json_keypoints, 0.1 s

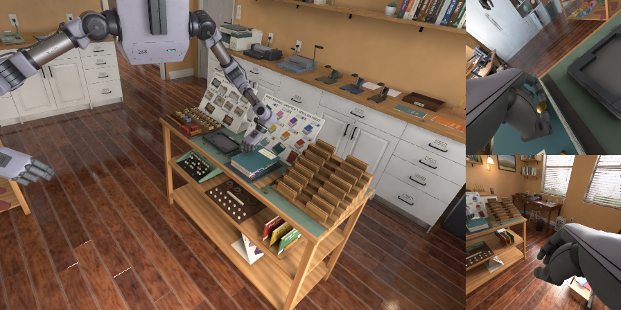R 419 -479 307, -19 49 -85, 81 57 15, 14, tips 15 32 125, 22 62 125, 5 61 126, -11 40 66, -27 37 60. L 266 402 50, 1 0 -100, -12 99 0, 8, tips 16 -30 108, 22 -61 110, 5 -45 63, -12 -43 56, -28 -40 51. Base. Camera 1247 -357 867, -68 46 -56, 51 86 8
{"right": {"points": [441.7, -537.8, 409.0, 405.4, -488.3, 304.5, 433.0, -469.0, 309.5], "thumb": [14.9, 32.3, 124.6], "index": [21.8, 61.8, 125.4], "middle": [5.0, 61.0, 125.6], "ring": [-11.3, 40.3, 65.5], "little": [-27.0, 37.4, 59.9]}, "left": {"points": [264.9, 402.0, 170.0, 264.5, 415.5, 50.0, 267.9, 387.6, 50.1], "thumb": [15.7, -29.7, 108.2], "index": [22.1, -60.7, 109.8], "middle": [5.0, -44.8, 63.0], "ring": [-11.8, -43.5, 55.5], "little": [-27.8, -40.4, 50.6]}, "base": [0.0, 0.0, 0.000]}

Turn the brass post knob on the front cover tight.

{"right": {"points": [442.0, -538.0, 409.0, 405.8, -488.5, 304.5, 433.3, -469.3, 309.5], "thumb": [14.9, 32.1, 124.7], "index": [21.7, 62.2, 125.7], "ring": [-11.5, 40.3, 65.6], "little": [-27.0, 37.4, 60.0]}, "left": {"points": [266.5, 401.0, 170.9, 265.2, 415.7, 51.0, 268.7, 386.7, 50.9], "thumb": [15.5, -29.0, 108.1], "index": [22.1, -61.8, 109.7], "middle": [5.0, -44.6, 63.6], "ring": [-11.6, -43.6, 55.6], "little": [-27.6, -40.5, 50.5]}, "base": [0.2, 0.1, 0.000]}
